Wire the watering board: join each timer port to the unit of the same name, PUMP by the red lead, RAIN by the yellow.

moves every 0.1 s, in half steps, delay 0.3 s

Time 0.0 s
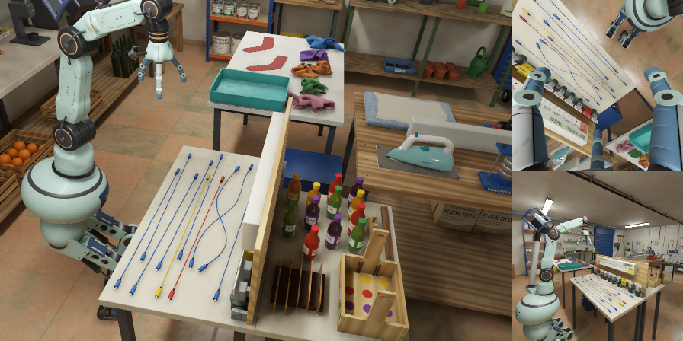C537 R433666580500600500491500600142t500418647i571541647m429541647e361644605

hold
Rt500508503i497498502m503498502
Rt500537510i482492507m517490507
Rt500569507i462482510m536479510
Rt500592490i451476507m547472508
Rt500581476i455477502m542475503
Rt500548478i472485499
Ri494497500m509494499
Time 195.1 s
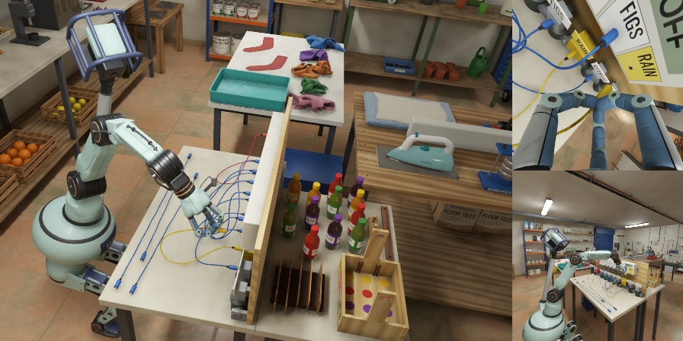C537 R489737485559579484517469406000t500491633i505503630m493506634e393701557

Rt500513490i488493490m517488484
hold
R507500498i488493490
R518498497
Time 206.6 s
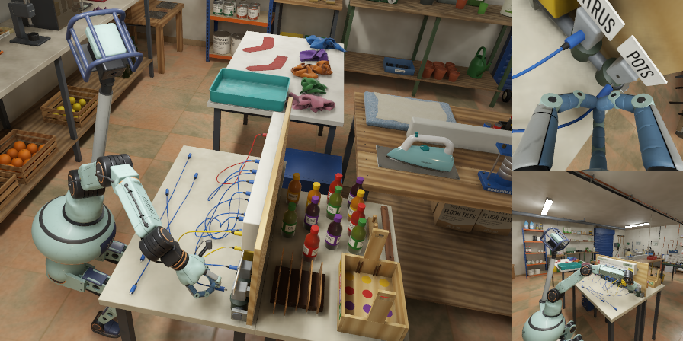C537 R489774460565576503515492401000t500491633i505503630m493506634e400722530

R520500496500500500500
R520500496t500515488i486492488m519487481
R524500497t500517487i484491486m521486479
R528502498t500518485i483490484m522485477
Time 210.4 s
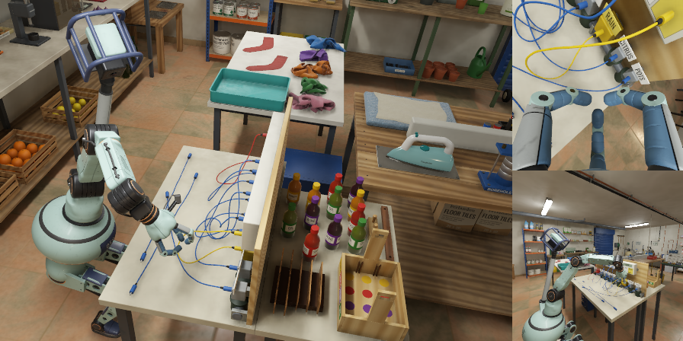C537 R463747479556582512534490407020t500482633i516509633m484509632e387702549

R470532610488446505500
R470530608489444503500
R472528602489444501500
R472528600491442502500
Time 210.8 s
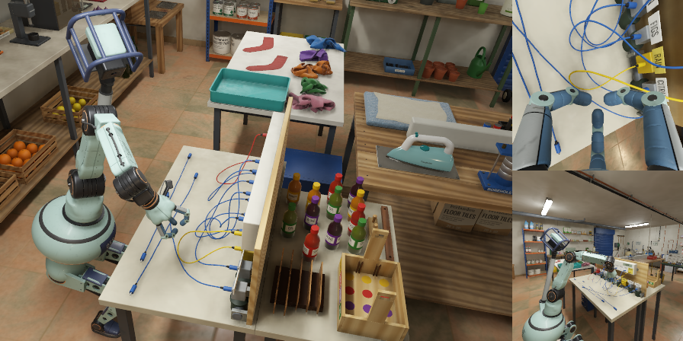C537 R455753504546586522565484426020t500482633i516509633m484509632e382695565

R473528598494442500500
R474526595494444498500
R475526593497442497500
R475526591499442496500
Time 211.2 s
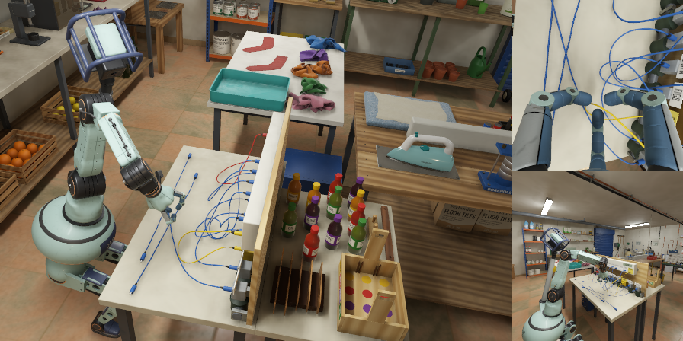C537 R449759524536588530587479455020t500482633i516509633m484509632e377691577

R475528591501442496500
R473530590503444497500
R474532586507446498500
R477536583509446498500
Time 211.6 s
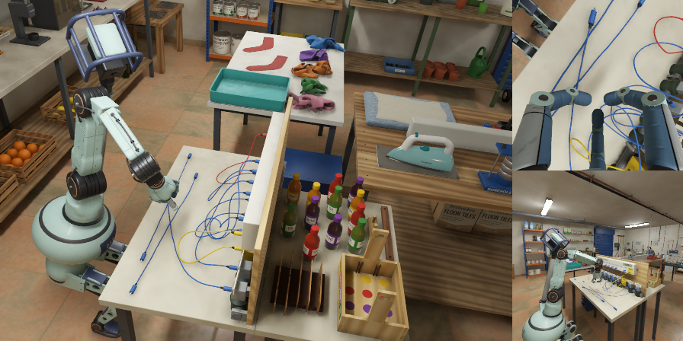C537 R442766548521589540597476502020t500482633i516509633m484509632e371689584

R480542573512450501500
R482546559513458506500
R491540539511472505500
R496530520505486504500
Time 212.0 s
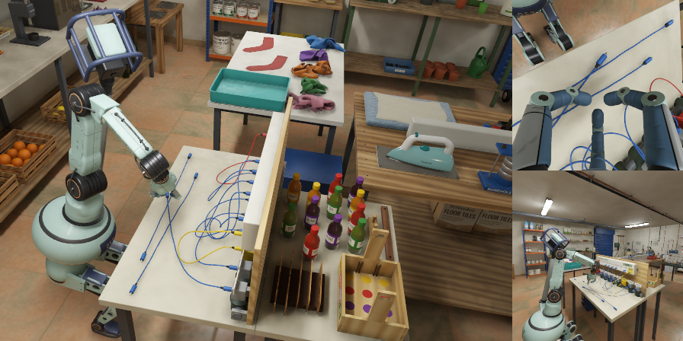C537 R436772565506588548589473537020t500482633i516509633m484509632e368689585

R498516508
R499506502502500501500
hold
hold
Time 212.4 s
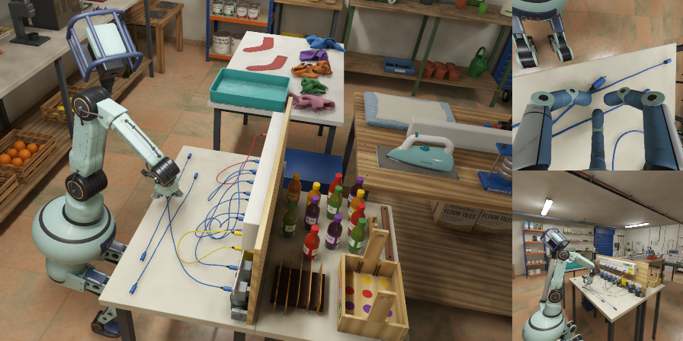C537 R433781577489583554577472558020t500482633i516509633m484509632e373690581

R496510513
R495524525
R495534525
R496538520500502500500
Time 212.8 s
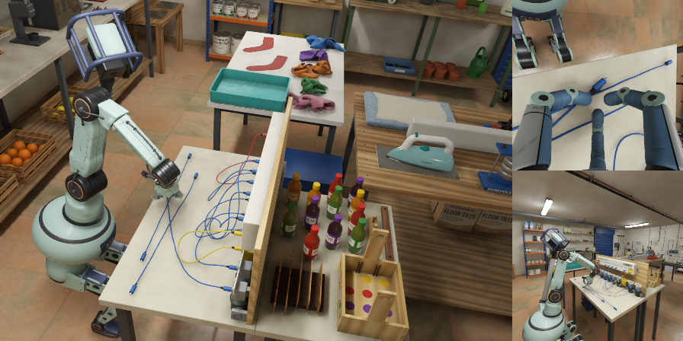C537 R433782577489583555577472558020t500482633i516509633m484509632e373690581

R497534512
R499526504
R500514500
hold
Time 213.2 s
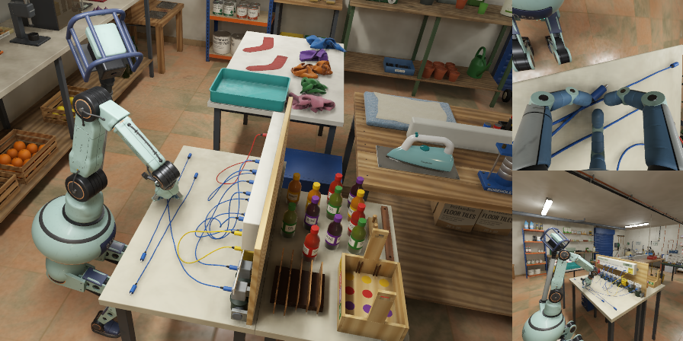C537 R432788582489583555577472558020t500482633i516509633m484509632e373690581

Rt500504501i496497500m503497501
hold
Rt500504500i496497500m503497501
Rt500505500i499500500m504497501
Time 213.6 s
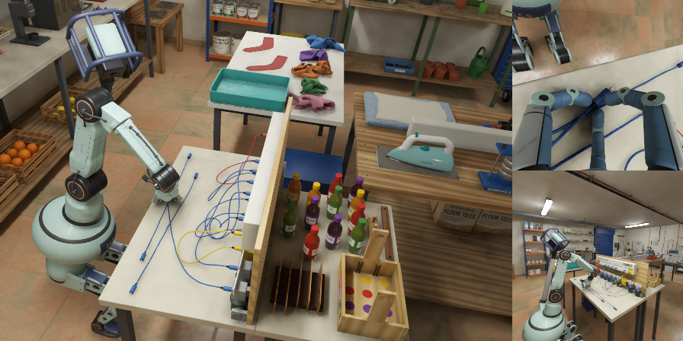C537 R431792583489583555577472557020t500483632i516509633m485510632e375690580

Rt500505500m504497500
Rt500499500m502499500
Rt500504496i493496496m505496496
Rm505496496
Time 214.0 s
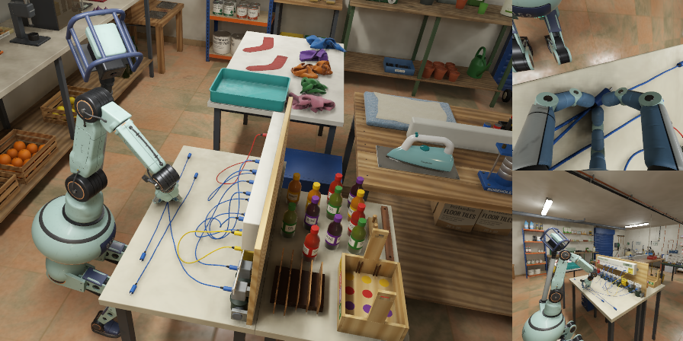C537 R431792583489583555577472557013t500486633i514508633m488507633e375690580

Rt500504498
hold
R500498500i497498500
R500488500
